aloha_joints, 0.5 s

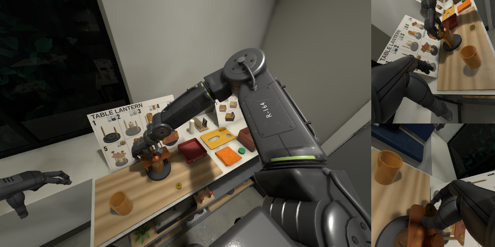R joints 118 27 -137 109 100 -15 9, 488 -35 135, 0 0 -100, 45 89 0, 18, tips 13 18 105, 13 61 106, 5 37 58, -8 35 50, -18 34 46. L joints 117 76 -118 121 106 -50 -20, 439 235 206, 0 0 -100, -53 85 0, 81, tips 13 11 103, 20 -89 104, 5 -90 105, -9 -34 55, -18 -33 50. Torso joints 771. Base. Camera 129 -41 591, 67 -37 -64, -49 -87 0
[2.043, 1.326, -2.054, 2.113, 1.856, -0.875, -0.341, 1.00, 0.013, 0.011, 0.103, 0.020, -0.089, 0.104, 0.005, -0.090, 0.105, -0.009, -0.034, 0.055, -0.018, -0.033, 0.050, 2.061, 0.467, -2.397, 1.905, 1.746, -0.262, 0.150, 0.23, 0.013, 0.018, 0.105, 0.013, 0.061, 0.106, 0.005, 0.037, 0.058, -0.008, 0.035, 0.050, -0.018, 0.034, 0.046, 0.771, 0.000, 0.000, 0.000]

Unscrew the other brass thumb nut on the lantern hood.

[2.043, 1.327, -2.054, 2.113, 1.856, -0.875, -0.342, 1.00, 0.013, 0.010, 0.103, 0.020, -0.089, 0.104, 0.005, -0.090, 0.105, -0.009, -0.034, 0.055, -0.018, -0.033, 0.050, 2.003, 0.510, -2.276, 2.029, 1.000, -0.567, 1.192, 0.23, 0.013, 0.018, 0.105, 0.013, 0.061, 0.106, 0.005, 0.036, 0.062, -0.008, 0.035, 0.055, -0.018, 0.034, 0.048, 0.771, 0.000, 0.000, 0.000]
